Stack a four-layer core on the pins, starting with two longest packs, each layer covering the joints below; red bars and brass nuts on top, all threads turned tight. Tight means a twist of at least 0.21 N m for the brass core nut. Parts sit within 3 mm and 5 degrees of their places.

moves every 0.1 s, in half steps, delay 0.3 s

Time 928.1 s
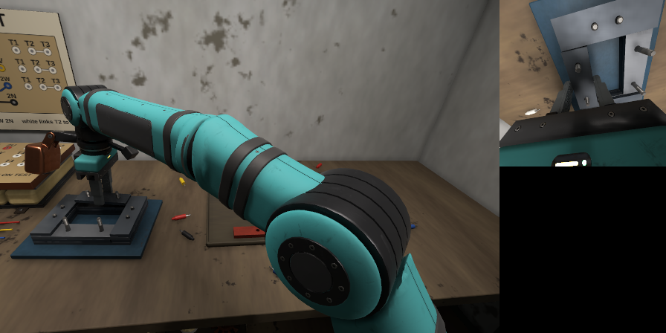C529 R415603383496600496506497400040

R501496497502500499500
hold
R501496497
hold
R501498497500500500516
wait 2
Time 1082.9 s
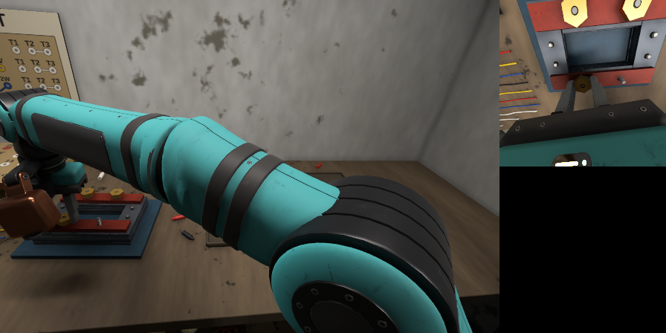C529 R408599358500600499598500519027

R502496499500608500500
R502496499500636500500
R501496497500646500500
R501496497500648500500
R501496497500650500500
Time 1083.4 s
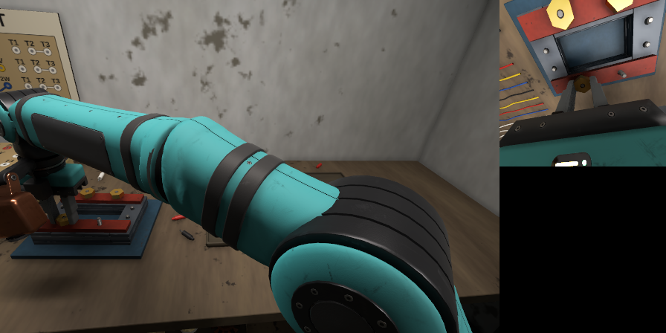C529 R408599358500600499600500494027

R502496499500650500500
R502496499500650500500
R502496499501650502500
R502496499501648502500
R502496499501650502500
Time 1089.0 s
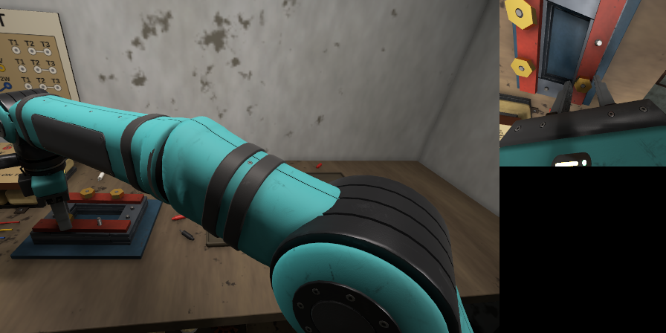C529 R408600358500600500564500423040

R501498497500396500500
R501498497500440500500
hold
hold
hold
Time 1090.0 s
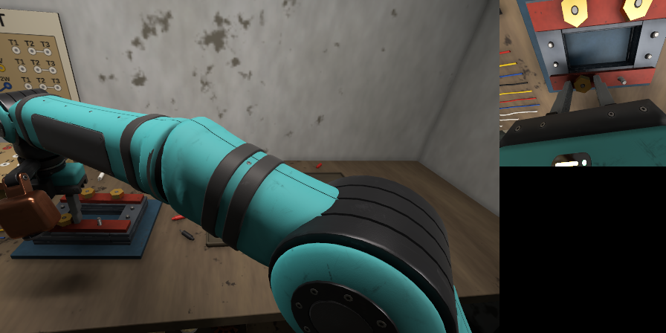C529 R408600358500600499598500519037

R501496497500546500500
R501496497500590500500
R501496497500628500500
R501496497500644500500
R502496499500650500500
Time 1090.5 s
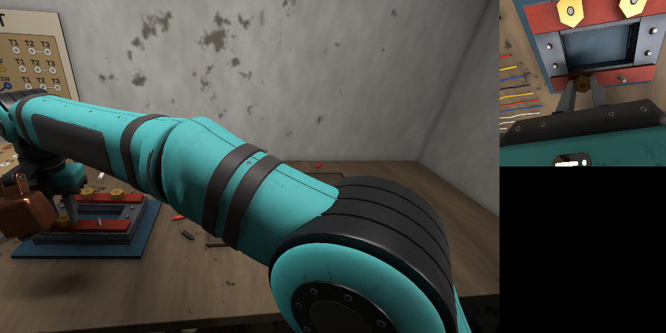C529 R408600358500600499600500509027

R502496499500652500500
R502496499500654500500
R502496499500654500500
R501496497500654500500
R501496497500652500500
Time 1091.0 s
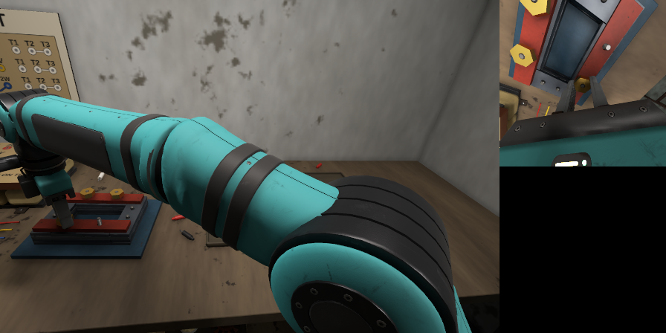C529 R408600358500600499564500423027

R501496497500652500500
R501496497502652499500
R502496499502654499500
R502496499502654499500
R502496499502654499500
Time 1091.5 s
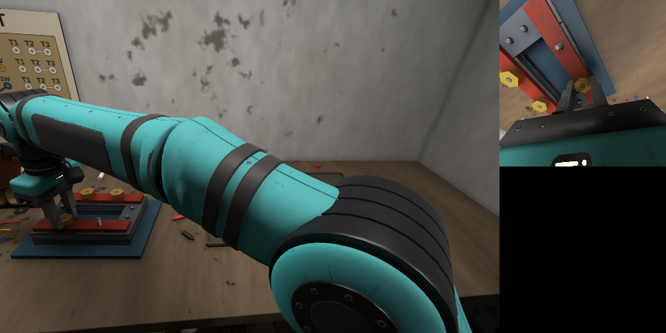C529 R408600358500600500467499405027

R502496499502654499500
R501496497502652499500
R501496497502652499500
R501496497502652499500
R501496497502654499500
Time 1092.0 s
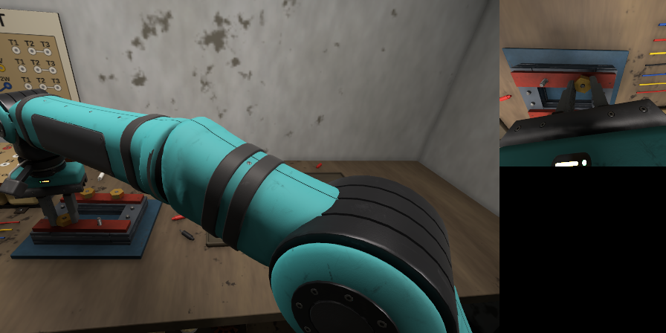C529 R408600358500600500402500480027

R501496497502654499500
R501496497500646500500
R501496497500608500500
R502496499500564500500
hold
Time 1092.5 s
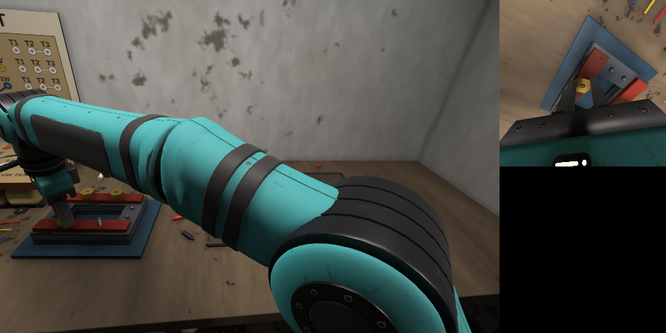C529 R408600358500600500432500573027

hold
hold
hold
R501496497501506502517
hold
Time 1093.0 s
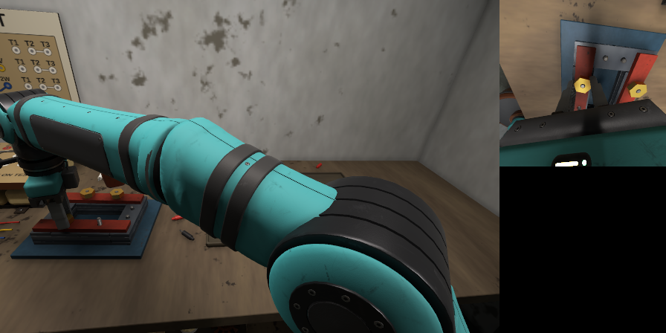C529 R408600358501600500462500592027

hold
hold
R504492499
R504482499500500500500
R517468506500494500500
R538454516500486500500
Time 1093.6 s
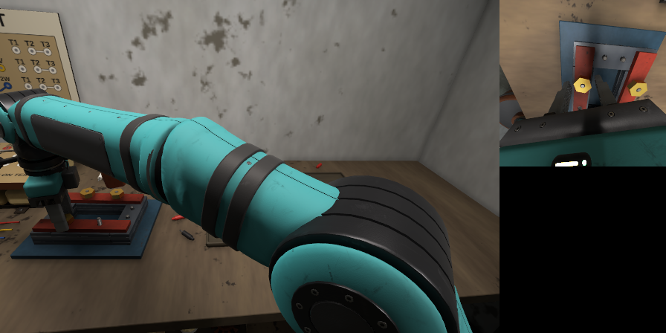C529 R408600358500600500464500593044

R567452533500474500500
R596460548500462500500
R616474560500454500500
R627490569500450500500
R632498569500448500500
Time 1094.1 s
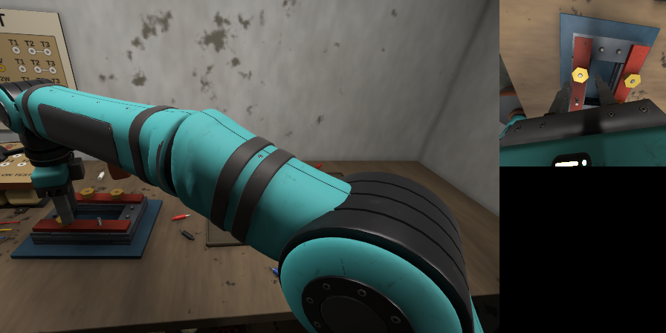C529 R412595360500600500459500591044

R634502568502448499500
R634502568502448499500
R634502568502448499500
R632502569502448499500
R632502569502448499500
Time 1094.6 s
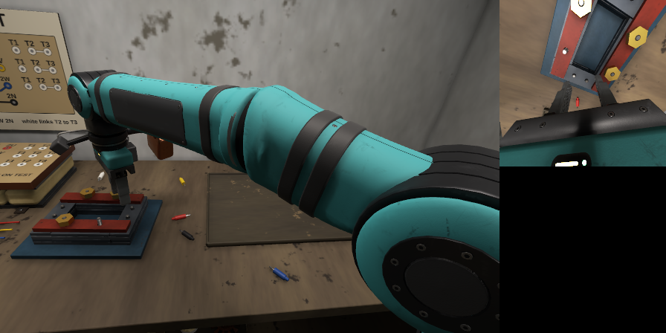C529 R435593373500600499431500573044

R632502569501448497500
R632502569499446498500
R632502569500446500500
R634504568500448500500
R634502568502448499500
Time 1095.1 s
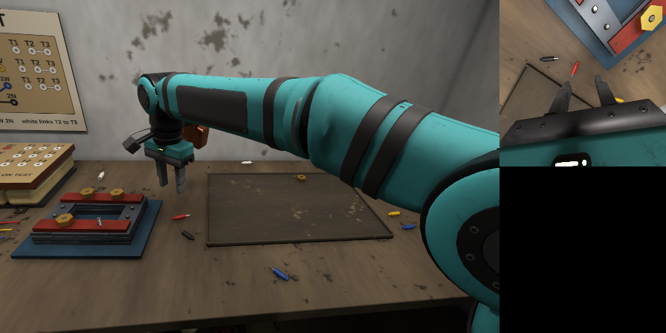C529 R460594387500600500410500544044

R634502568502448499500
R634502568502448499500
R632502569500448500500
R632502569500448500500
R632504569499448498500
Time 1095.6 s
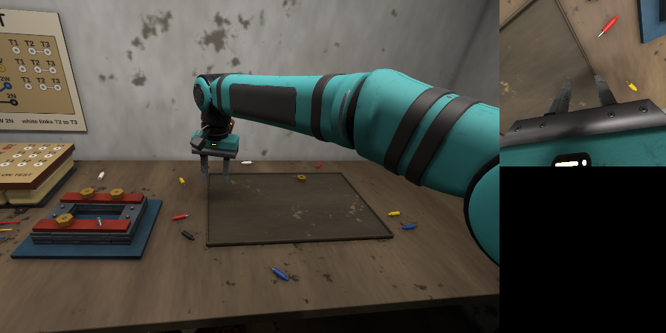C529 R486595401500600500401500510044

R632504569501448497500
R634504568501448497500
R632502569502448499500
R634502570500446500500
R632504571500446500500
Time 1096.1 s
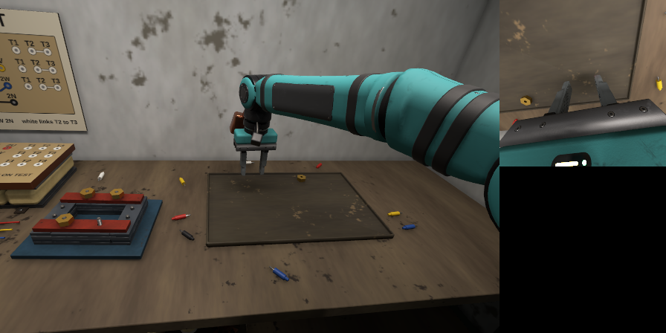C529 R511596415500600500403500475044

R632510569500448500500
R623518564500452500500
R607530555502458499500
R581538541501468497500
R549540525
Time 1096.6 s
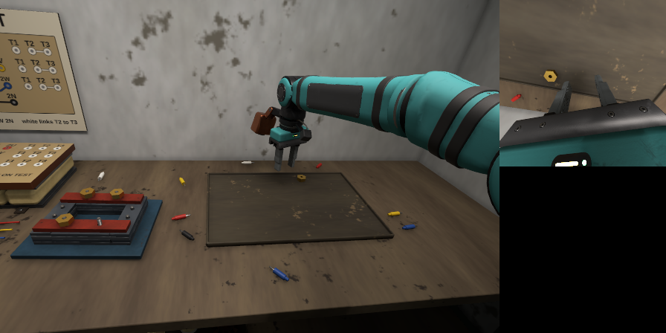C529 R536597429500600500418500443044

R525530510
R510514503500496500500
R504504499
hold
hold
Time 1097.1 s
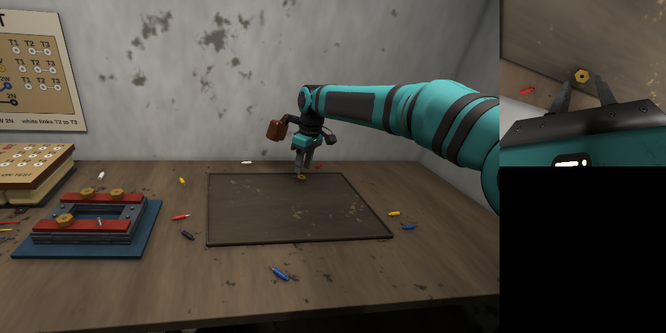C529 R551604437500600500432500427044

hold
R501504497
R503512497
R503526497
R503536497
R501536497
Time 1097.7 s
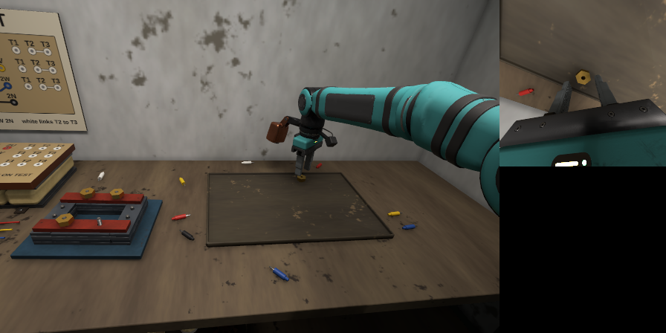C529 R552606437500600500432500427044

R501528497
hold
hold
R501500497
R501498497500500500460
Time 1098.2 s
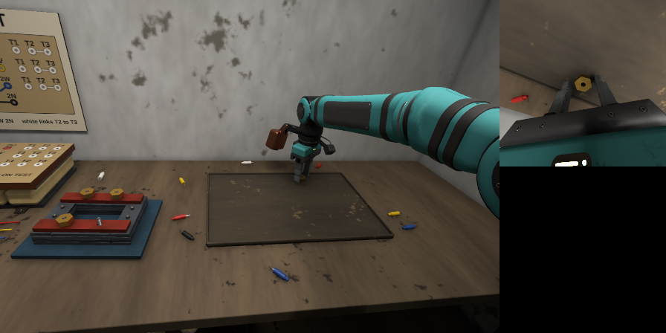C529 R552612437500600500432500427044

R501498497500500500460
R501496497500500500466
hold
hold
R501486497
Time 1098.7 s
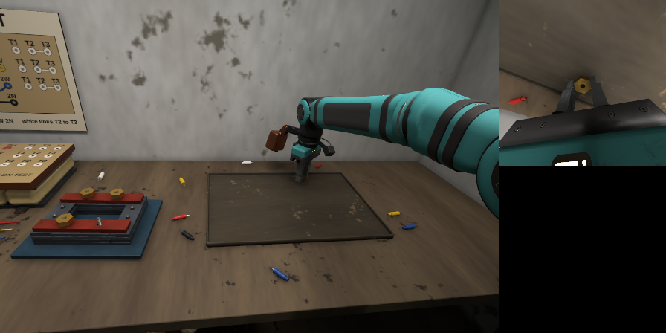C529 R552613437500600500432500427027

R501472497
R499442498
R493416494500496500500
R475394484500488500500
R452388468500478500500
R427406452500466500500
R407434438500458500500
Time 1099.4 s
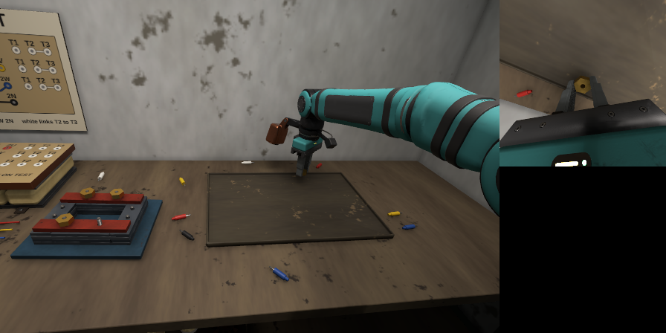C529 R551605437500600500433500426027

R396464431500452500500
R389484430501450502500
R389492430501448502500
R389496430501448502500
R389496430498448501500
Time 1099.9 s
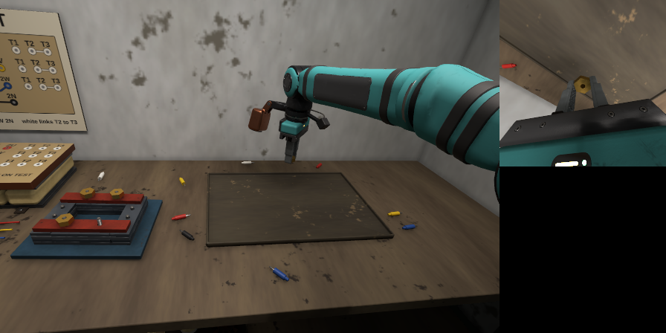C529 R536590427501600500453500412027

R389496428498448501500
R389496428498450501500
R389496428501450502500
R389496430501450502500
R389496430500448500500
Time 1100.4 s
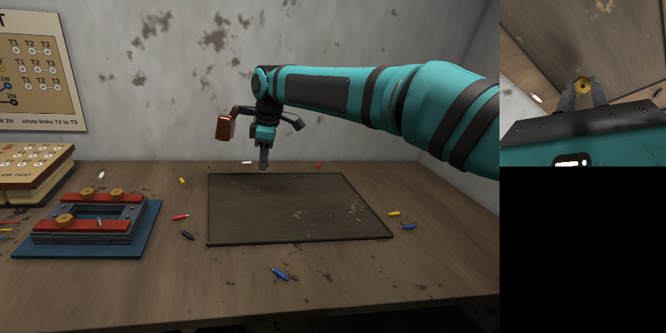C529 R514590414501600500486500401027

R389498430498448501500
R389498430498448501500
R389498428498448501500
R389496428500448500500
R389496428500450500500
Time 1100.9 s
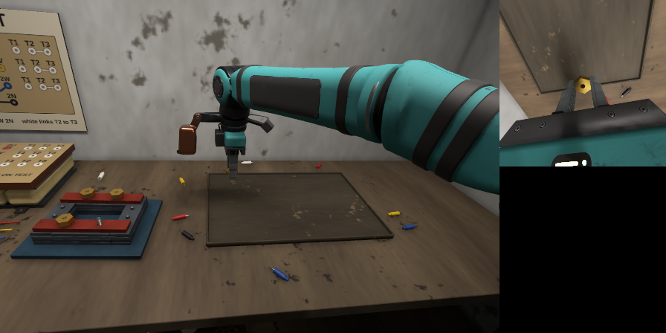C529 R492590400501600500521500402027

R389496430501450502500
R389496430499450503500
R389496430499448503500
R389496428498448501500
R389496428500448500500
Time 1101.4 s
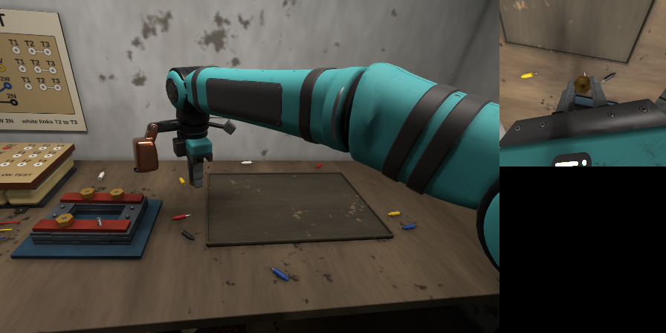C529 R470590387500600500553500415027

R389496428500448500500
R389496430500450500500
R389496430500450500500
R392500431500450500500
R399504435500454500500
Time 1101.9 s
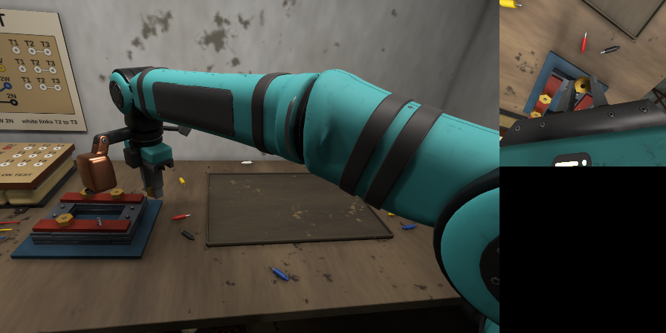C529 R448590373500600500579500438027

R413512442498460501500
R438516459498472501500
R463518475499482503500
R485512488
hold
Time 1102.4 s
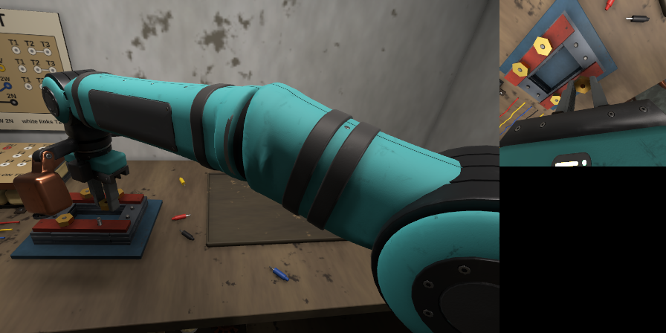C529 R428591361501600500594500466027

R501500496
hold
hold
R501496497
hold
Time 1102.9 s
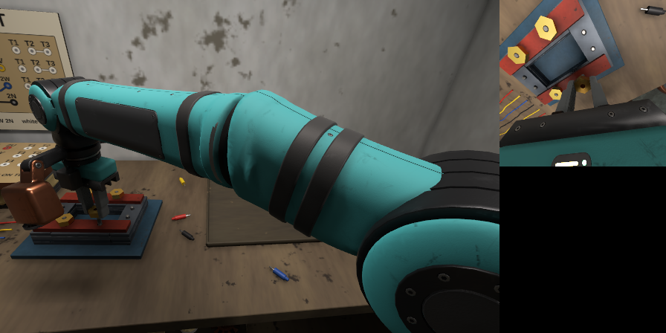C529 R425594359500600500596500471027

hold
R501498497502500499500
R502502499
R501508497
R502514499
R501516497
R501518497
R501516497
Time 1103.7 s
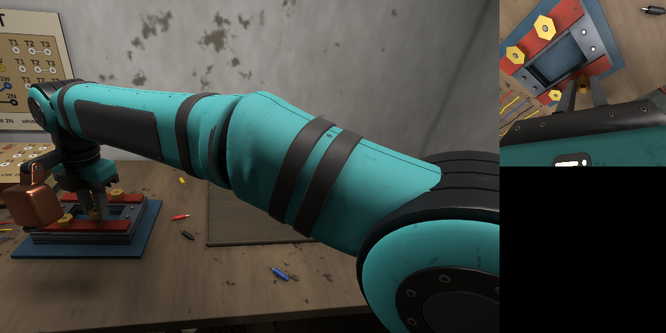C529 R425595359500600500596500471027

R501514497
R501508497
hold
hold
R501498497500544500500
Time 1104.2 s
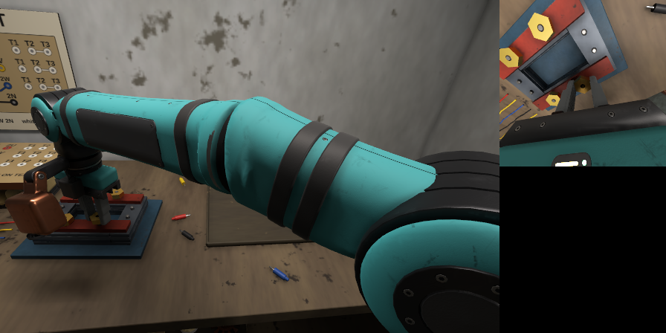C529 R425599359500600500596500471027

R501498497500588500500
R501498497500628500500
R501498497500642500500
R501498496500648500500
R501498496500648500500
R501498496500650500500
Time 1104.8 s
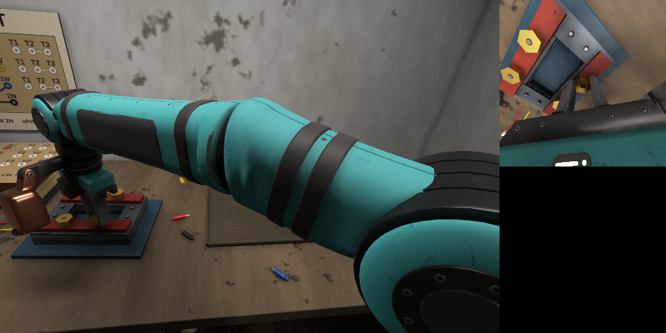C529 R425599359500600500580500441027

R501498496501650502500
R501498496501650502500
R501498497501650502500
R501498497501650502500
R501498497501650502500
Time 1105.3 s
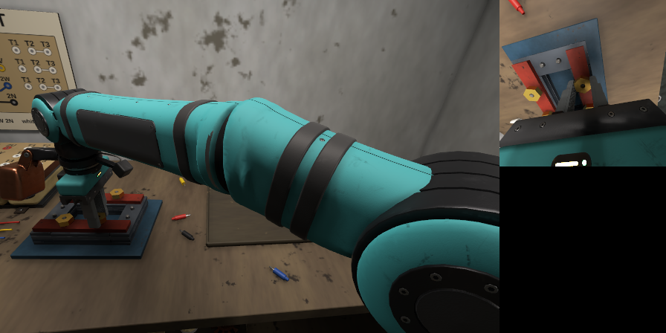C529 R425599359501600500494500400027

R501498496501650502500
R501498496501648502500
R501498496500648500500
R501498496500648500500
R501498497500650500500
